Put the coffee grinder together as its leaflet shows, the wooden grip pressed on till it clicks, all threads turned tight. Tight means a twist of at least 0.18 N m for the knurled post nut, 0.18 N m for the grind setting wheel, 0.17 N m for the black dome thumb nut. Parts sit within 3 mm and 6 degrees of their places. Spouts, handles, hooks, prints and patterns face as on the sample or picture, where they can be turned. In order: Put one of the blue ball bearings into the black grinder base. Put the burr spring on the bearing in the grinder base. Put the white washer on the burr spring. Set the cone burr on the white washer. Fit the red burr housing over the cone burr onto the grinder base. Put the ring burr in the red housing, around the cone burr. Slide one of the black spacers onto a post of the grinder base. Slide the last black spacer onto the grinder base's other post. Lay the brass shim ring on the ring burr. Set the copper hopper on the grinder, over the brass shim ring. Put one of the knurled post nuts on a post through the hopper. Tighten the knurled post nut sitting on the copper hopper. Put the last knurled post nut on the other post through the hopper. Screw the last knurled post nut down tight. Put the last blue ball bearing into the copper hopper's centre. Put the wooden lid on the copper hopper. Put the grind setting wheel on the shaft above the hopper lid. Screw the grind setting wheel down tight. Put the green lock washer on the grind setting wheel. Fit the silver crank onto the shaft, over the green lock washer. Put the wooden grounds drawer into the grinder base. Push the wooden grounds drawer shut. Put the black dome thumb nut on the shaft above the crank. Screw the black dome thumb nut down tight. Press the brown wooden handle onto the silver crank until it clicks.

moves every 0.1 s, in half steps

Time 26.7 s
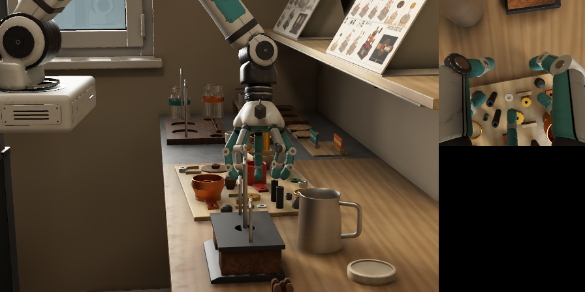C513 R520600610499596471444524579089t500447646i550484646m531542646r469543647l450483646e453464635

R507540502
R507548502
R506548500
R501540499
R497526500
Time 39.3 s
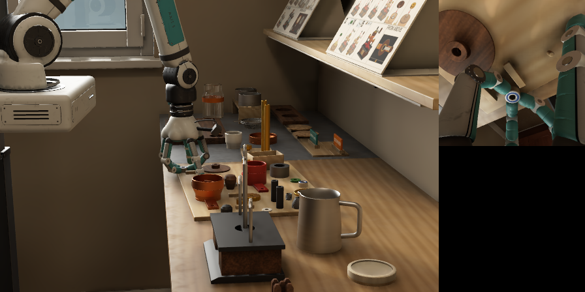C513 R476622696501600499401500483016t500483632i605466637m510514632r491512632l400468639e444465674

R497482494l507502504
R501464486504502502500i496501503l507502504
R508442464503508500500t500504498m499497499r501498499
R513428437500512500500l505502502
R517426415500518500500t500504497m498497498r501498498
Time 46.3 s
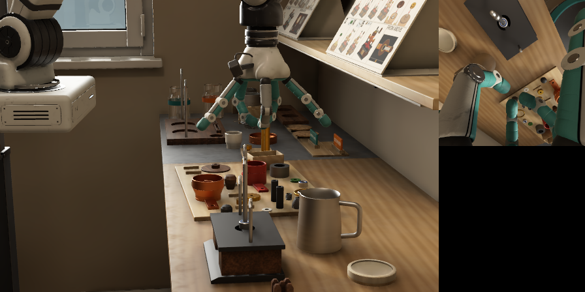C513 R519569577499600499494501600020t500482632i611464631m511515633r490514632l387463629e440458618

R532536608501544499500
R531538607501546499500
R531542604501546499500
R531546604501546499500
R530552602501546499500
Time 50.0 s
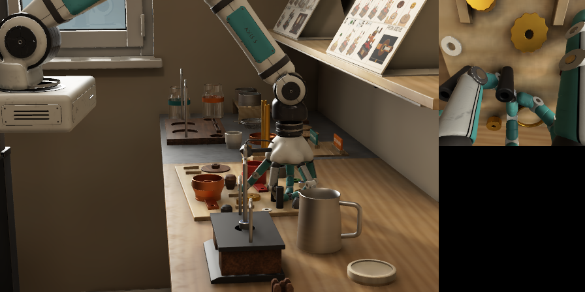C513 R538622635500600499570500572012t500486633i609465632m508512633r492512633l387463629e470483638

Rt500501500m501500500r500499500
Rt500502498i503499497m499499498r501498498l501500501
Rt500504496i499500500m498497496r502497496l505502505
Ri496501503m498497497r502497497l506502505
Rt500502498i495501504m498498499r501498499l506502505
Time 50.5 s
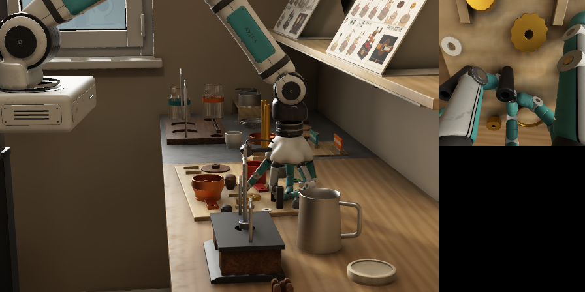C513 R538622635500600500570500572011t500487632i607465635m508511632r492511632l392465634e470483638

Rl506502505
Rt500503499i497501502r502498499l506502505
Rt500503498i497501503m498497498r503498498l506502504
Rt500504498i496502503r503497498l506502504
R499490499i495502503l506502504
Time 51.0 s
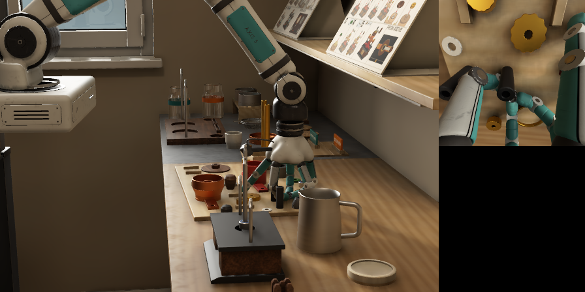C513 R538622635499600500570501572010t500487632i605466636m508511632r492511632l401468640e471483638

R499472499i495502504l507502504
R497450497i494502504
R496428493i494502504
R491414478500504500500i497501502l503501502
R484410455500508500500i497501502l503501502
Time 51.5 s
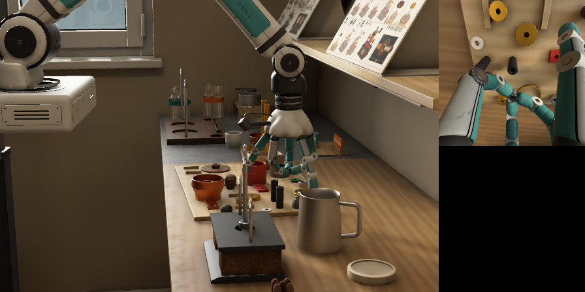C513 R537604632501600499571500570010t500487632i597469642m508511632r492511633l408470644e463474637

R478410431500514500500
R472414415501518501500l501500500
R470420409501522501500
R467426403499526501500
R466430399499526501500l501501500
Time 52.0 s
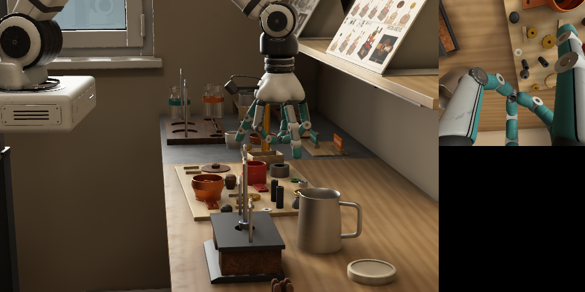C513 R529582608500600500584500554010t500487632i595469643m508511632r492511633l410470645e449462629

R466434396500528500500
R466440393500528500500
R465446392499528501500
R464450390499528501500
R462456389499526501500
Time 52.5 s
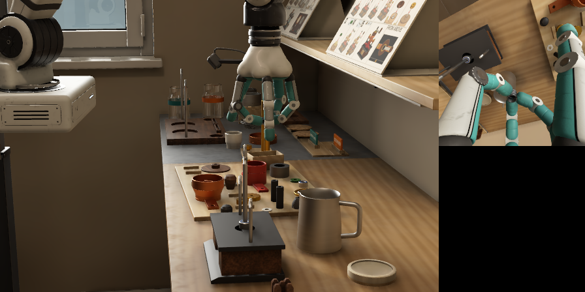C513 R520567578500600500595500530010t500487632i595469643m508511632r492511633l411471645e439457620

R462464386500524500500
R464476388500520500500
R466490399499516501500
R472508418499512501500
R481520442499508501500
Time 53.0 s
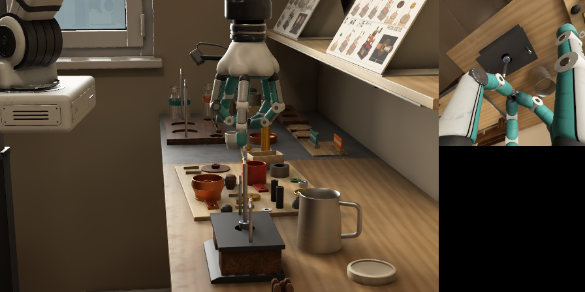C513 R511565551499600500599500515010t500487632i595469643m508511632r492511633l411471645e438460609

R488524468
R492518488
R495508497499500499500
R497500500
hold
hold
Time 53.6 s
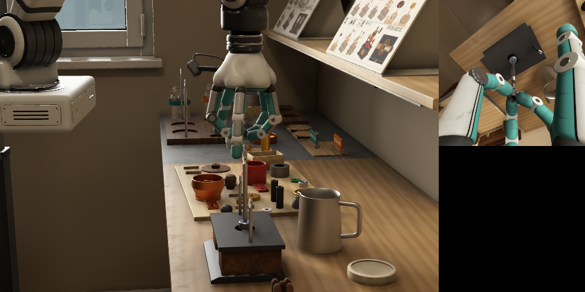C513 R510568548500600500599500514010t500487632i595469643m508511632r492511633l411471645e439462606

hold
hold
R498498504
hold
hold
Rt500503498m499496498r503498497
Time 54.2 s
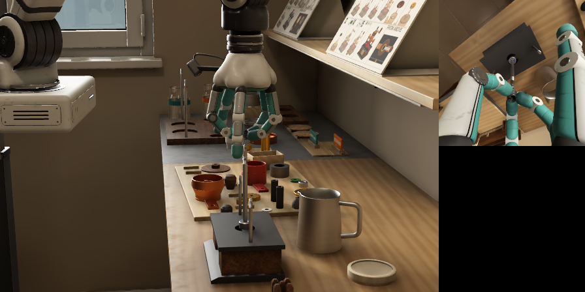C513 R510568549500600500599501514010t500487632i595469643m508511632r492511633l411471645e439462607

hold
R497500503
R497514503
R499530501
R497544500
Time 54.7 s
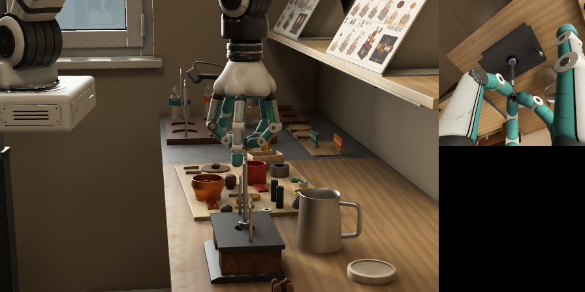C513 R510573549499600500599501514010t500487632i595469643m509511632r493511632l411471645e440462606

R497550500
R497552500
R499552501
R499550501
R499546501m497497498
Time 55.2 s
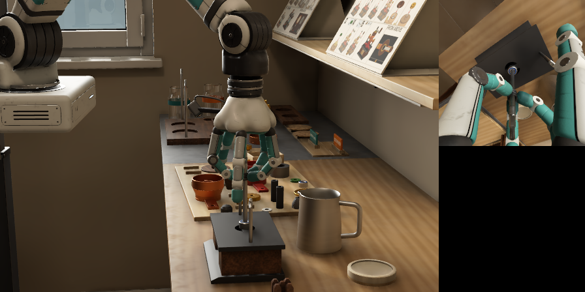C513 R510588549499600500599501514010t500487632i595469643m509511632r493511632l411471645e444467602

R499534501
R497520503
R496508501
hold
R499498501
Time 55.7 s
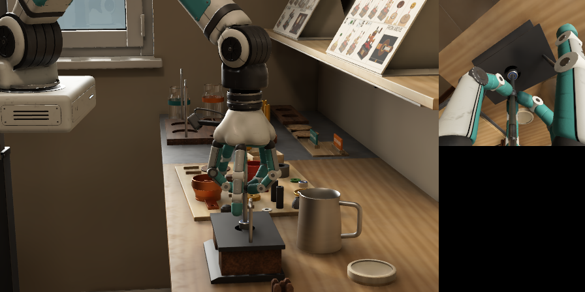C513 R510592549500600500599500514010t500487632i595469643m508511633r493511632l411471645e446470601

hold
Rt500502498m498498498r501498499
R497496500t500501499m499499499r500499499
R497494500t500499500m501500500r500501500
R499494501m501501500r500501500
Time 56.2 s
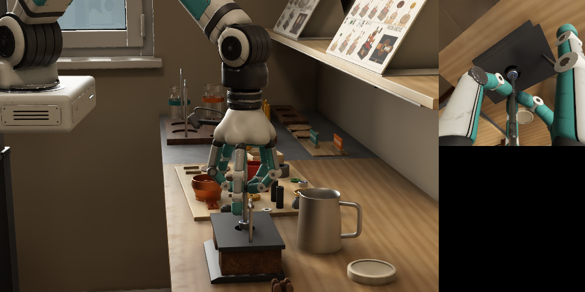C513 R510591549500600500599501514012t500486633i595469643m509512633r492512632l411471645e446469601

R499492501t500499500r500501500
R499478501t500499500m501501500r499501500
R499460501t500497500m502503500r498503500
R499434501t500497500
R499416501t500499500i508497495m500501500r499500500l489496494
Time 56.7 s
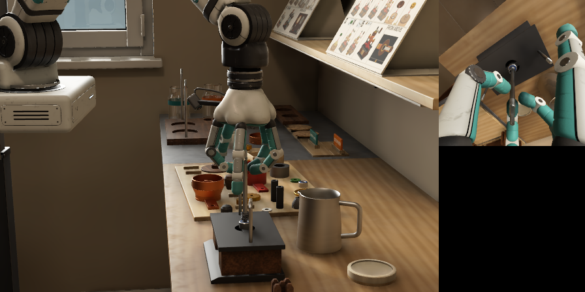C513 R510580549500600500599500514019t500483633i596469643m511514633r490514632l410471645e443466603

R497414503t500496500i510497493m501502500r498502500l484494491
R497422503t500495500m502503500r497503500l485495490
R501442510503498500500i508497494l489496491
R503466524503492500500i508497493l492497493
R507488547500476500500i507498494l493498495
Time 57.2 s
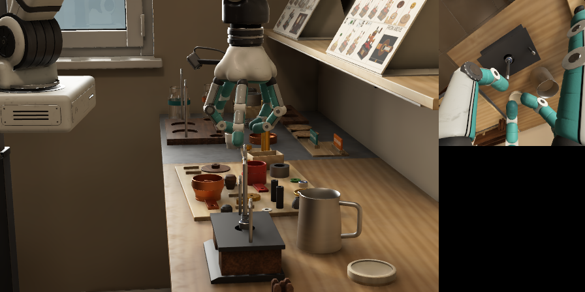C513 R511565552500600500598500519027t500478633i609464632m513517633r488517632l390464631e438460608

R512504567500460500500
R514514576500448500500i502499498
R513520574500440500500
R512524567500436500500l498499498
R511524563500436500500
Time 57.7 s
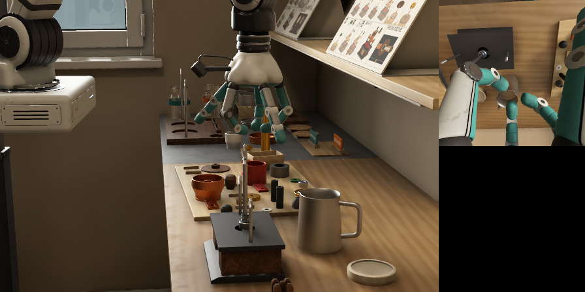C513 R515571572499600500574501567027t500478633i612463630m513517633r488517632l388464630e438458616

R510524559501436499500l498499498
R510524556501436499500
R508524554500436500500
R510526553500436500500
R508526551500436500500
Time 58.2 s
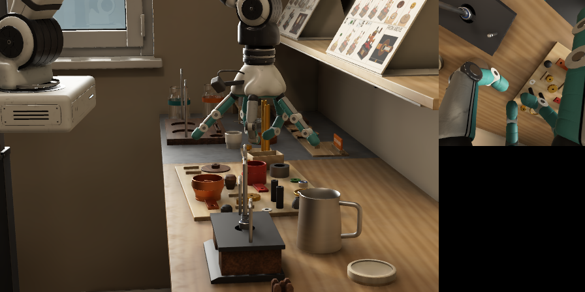C513 R518578587499600500521500598027t500478633i612463629m513517633r488517632l387463629e441458620

R509528549501436499500
R507530550501436499500
R509532549500436500500
R510534550500436500500
R508538551501436499500
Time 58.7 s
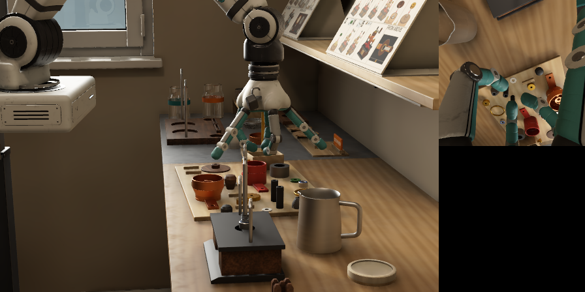C513 R522587601499600500460500592027t500478633i612463629m513517633r488517632l387463629e446460624

R507544553501436499500
R508550551500438500500
R509554549499444499500
R508554541500454497500
R504544529501470499500
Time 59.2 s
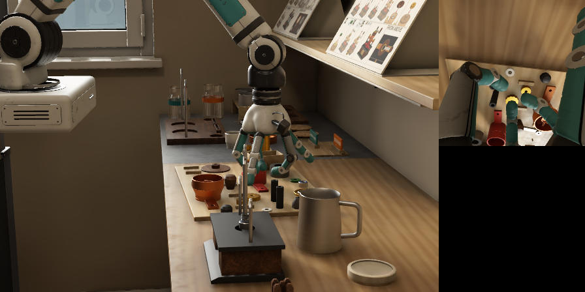C513 R524602614500600500420500560027t500478633i612463629m513517633r488517632l387463629e454465628

R502532517500484500500
R500518508
R499504501501498499500
hold
hold
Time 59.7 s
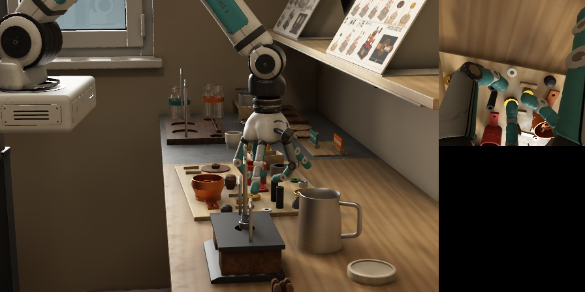C513 R525605616500600500417500556027t500478633i612463629m513517633r488517632l387463629e456468629

hold
hold
hold
R497498497
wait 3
R500512500
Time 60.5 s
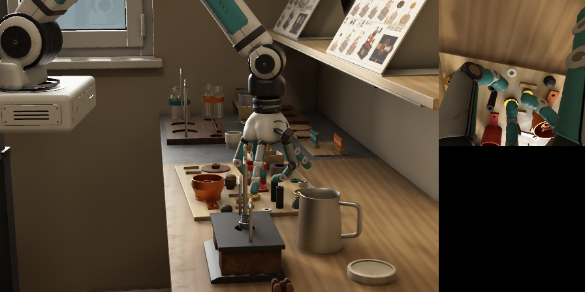C513 R525606615500600500417500556027t500478633i612463629m513517633r488517632l387463629e456468629

R500528500
R500542500
R499552499
R497552500
R497544500
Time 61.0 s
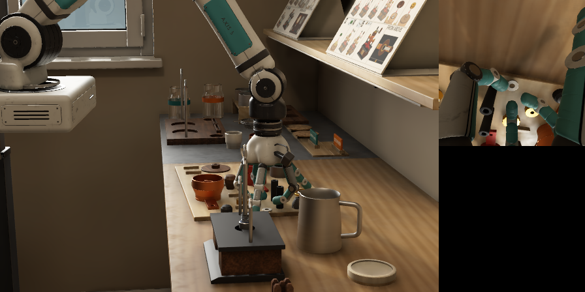C513 R525619616500600500417500556027t500478633i612463629m513517633r488517632l387463629e463474627

R497530500
R499518499
R499508499
hold
R497500500499500501500t500502500m499499500r501499500
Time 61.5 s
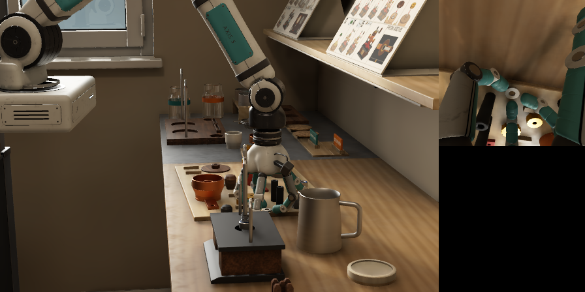C513 R525622616500600500417500556027t500478633i612463629m513517632r488517632l387463629e465477627

Rt500505500m497496500r503496500
hold
Rt500504500m497496500r503496500
Rt500504500m497496500r503496500
Rt500504500m497496500r503496500
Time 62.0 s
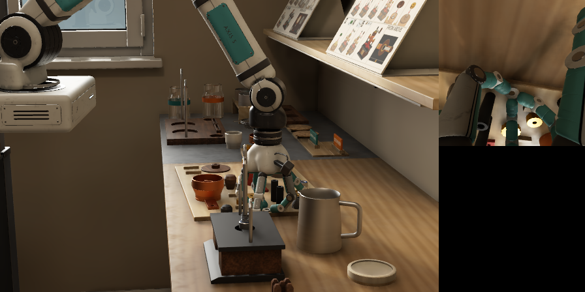C513 R525622616499600500417500556016t500484633i612463629m509513633r491513633l387463629e465477627

Rt500501499m499499499r500499499l501500501
Rt500503497i496502503m498498497r501498497l504501503
Ri494502505l507502506
Ri494502505m499498498l506502505
Ri494502505l506502505
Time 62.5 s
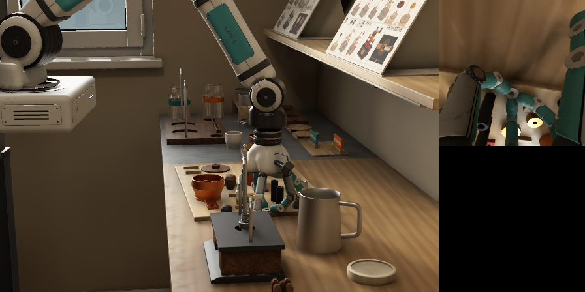C513 R525622616500600500417500556016t500484632i606465634m509513632r490513632l392465633e465477627

Ri494502505l506502505
Ri494502504l506502505
R499496499i494502504
R497482497i495502503l506502505
R496460496500502500500i494502503
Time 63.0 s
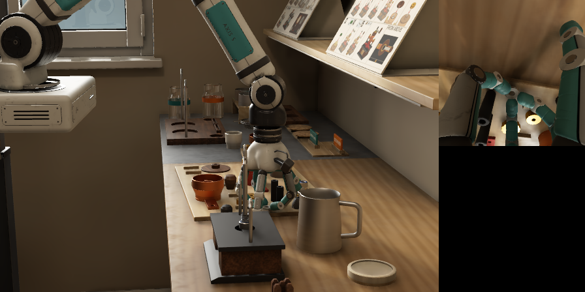C513 R525620615500600500417500556016t500484632i598468641m510513632r490513632l397466638e464476627

R495430486500506500500
R491406475500510500500
R491392460500514500500
R489388446499518501500
R485394433500520503500
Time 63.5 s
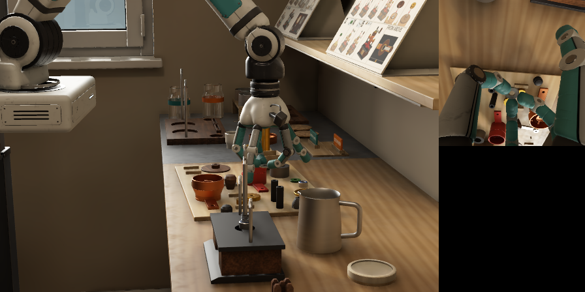C513 R522593605500600499425500566016t500484632i594470642m510513632r490513632l399467639e451463626

R483402421501522501500
R480414408500524500500
R477424400499524501500
R476436392499522501500
R475446388500522500500
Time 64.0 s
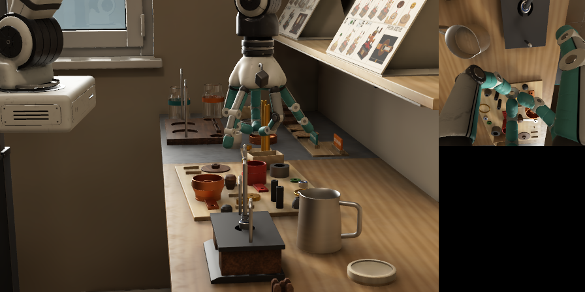C513 R517572578500600500442500581016t500484632i594470642m510513632r490513632l399467639e439457620

R475460385500520500500
R475470388499518501500
R477484402499514501500
R482494420499508501500
R486508445499504501500
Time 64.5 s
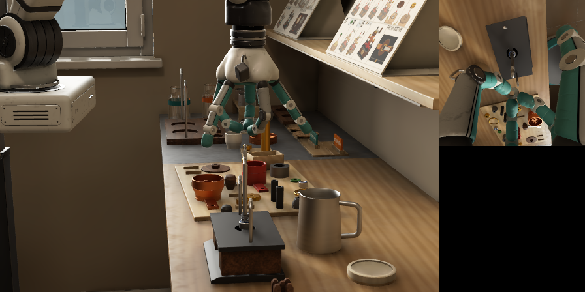C513 R511566552499600500453499588016t500484632i594470642m510513632r490513632l399467639e438460609

R490514468
R495510486
R497500497499500499500
hold
hold
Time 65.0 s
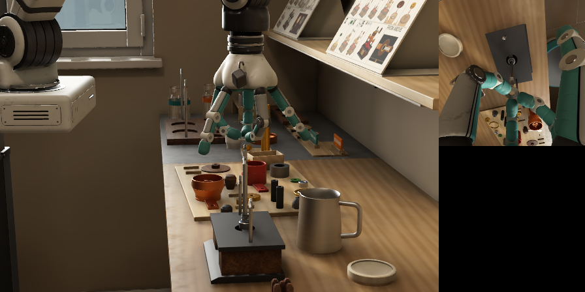C513 R510568549499600500453500588016t500484632i594470642m510513632r490513632l399467639e439462606

hold
hold
hold
R498498504
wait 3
R497514500
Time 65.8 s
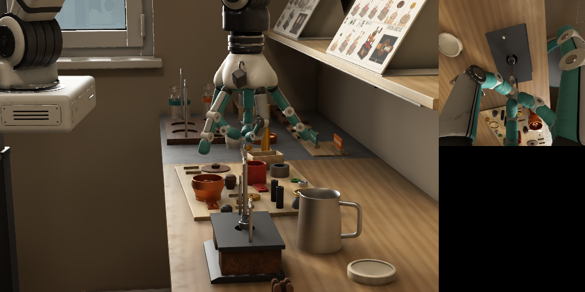C513 R510568549499600499453500588016t500484632i594470642m510513632r490513632l399467639e439462607

R497532500501502499500
R497544500
R497550500
R497552500
R499552501
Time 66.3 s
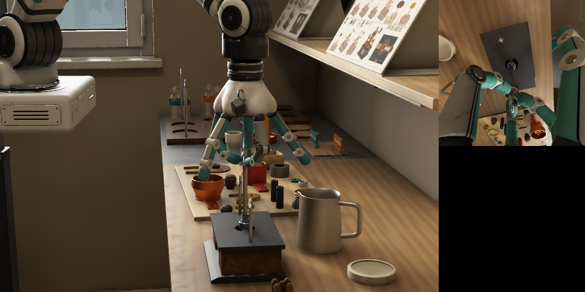C513 R510581549500600500454500589016t500484632i594470642m510513632r490513632l399467639e442466603

R499550501
R499544501
R496532501
R496520501
R499508501
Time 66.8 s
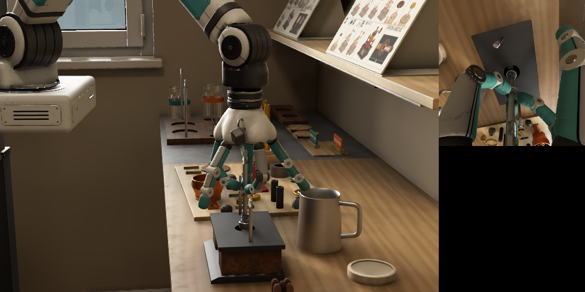C513 R510592549500600500454500589016t500484632i594470642m510513632r490513632l399467639e446470601

hold
hold
Rt500502499r502499499l499500500
R499496501t500501500m499499500r501500500
R499494501t500499500m500501500r499500500
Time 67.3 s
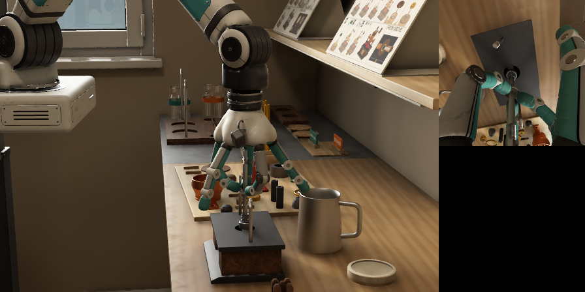C513 R510592549500600500454500589016t500484633i594470642m510513633r491513632l399467639e446470601

R499490501r499501500
R497478500t500498500m501501500r499501500
R497460500t500496500i509497495m503504500r497504500l494498496
R499434501t500495500i511496493m503504500l492497493
R497414503t500499500i512496492m501501500r499501500l492497493
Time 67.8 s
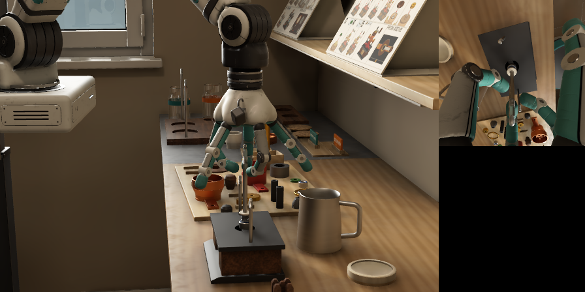C513 R510581549500600500454500589025t500479632i602467637m512517632r488517632l394465635e443466603

R497412503t500497500i510497492m502502500r498502500l492498494
R500422503t500494500i508498494m504505500r497505500
R504444510i505498496l497499497
R509466525t500497500i503499498
R517486549500498500500m501501500l498499498
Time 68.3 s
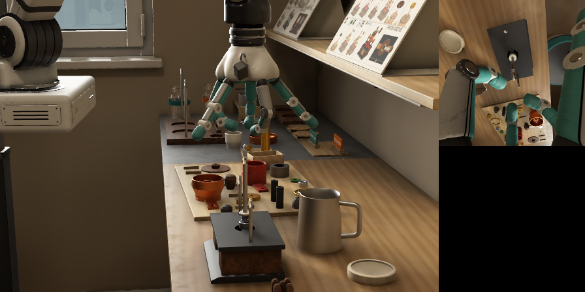C513 R512565553500600500454500589037t500473633i612464630m516521632r485521632l390464632e438460608

R527502572l497499497
R536516591500498500500i501500498
R541526603
R544536606500496500500i503499497
R541542606
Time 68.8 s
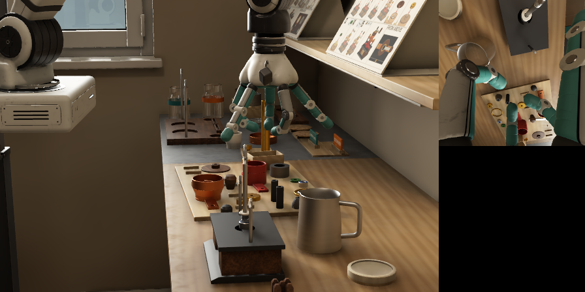C513 R523572579499600499451500587037t500473633i610464632m516521632r485521632l389464631e442460617

R542544604501496499500
R540548601
R538556600501498499500i502499498
R539560597501496499500
R538564590
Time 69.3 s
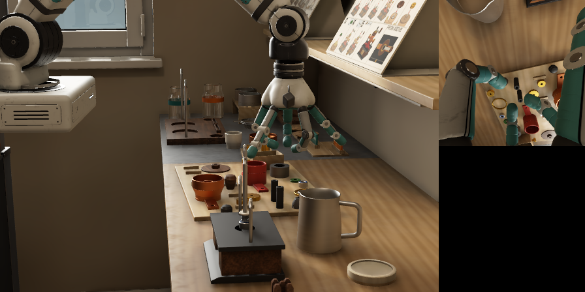C513 R535588607499600500449500586037t500473633i613463629m516521632r485521632l389464631e453465626

R532568581501498499500
R526566565
R520558549501498499500
R511546530
R506532516
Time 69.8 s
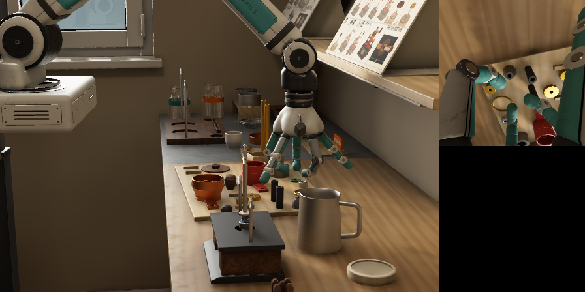C513 R541604621499600500448500585037t500473633i613463629m516521632r485521632l389464631e464475631

R501516507
hold
hold
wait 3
R497498497
hold
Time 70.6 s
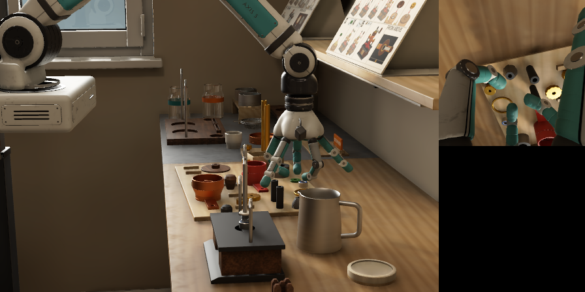C513 R541605622500600500448500585037t500473633i613463629m516521632r485521632l389464631e465476631

hold
R499498499
hold
R499500499
R499512499
R500526497
R503540497499500499500
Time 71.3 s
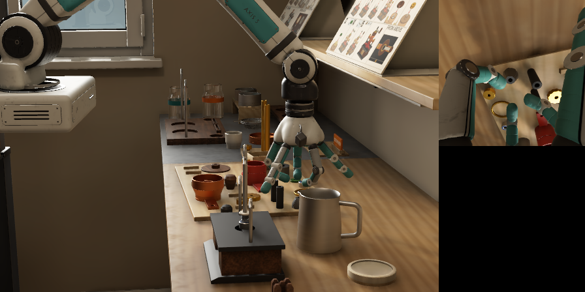C513 R542610621500600500448500585037t500473633i613463629m516521632r485521632l389464631e466478631

R503552497
R501552499
R500544497
R499530499
R497518500
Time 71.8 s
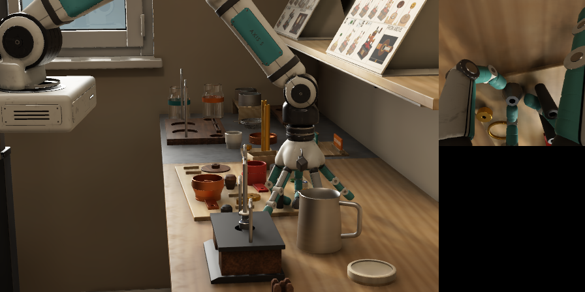C513 R542622621500600500448500585037t500473633i613463629m516521632r485521632l389464631e471485630

R497508500
R499500499
Rt500502500m499499500r500499500
Rt500505500m497496500r502496500
Rm495494500r504493500
Rt500504500m497497500r503496500
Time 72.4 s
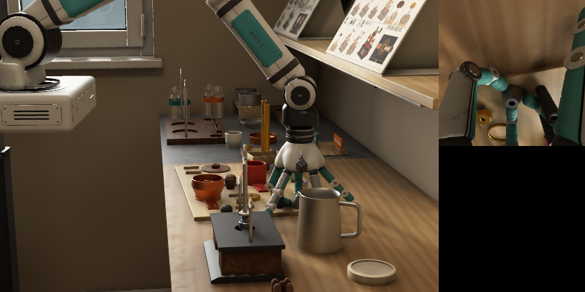C513 R542622621500600500448500585029t500477632i613463629m514518632r486518632l389464631e472486630

Rt500499500m500501500r500501500
Rt500502498i499500501m499499499r501500499l499500499
Rt500504497i496501503m498497498r502498498l502501501
Rt500505497i493503506m497496497r503496497l505502504
Ri494502505l506502505
Ri494502505l504501503
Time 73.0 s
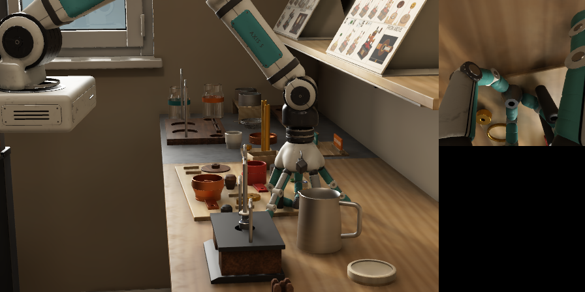C513 R542622621500600500448500585027t500478632i607465634m513518632r487517632l397467637e472486630

Ri494502505l502501502
Ri494502504l501500501
Ri494502504
Ri494502504l501500500
R499486499i493502504
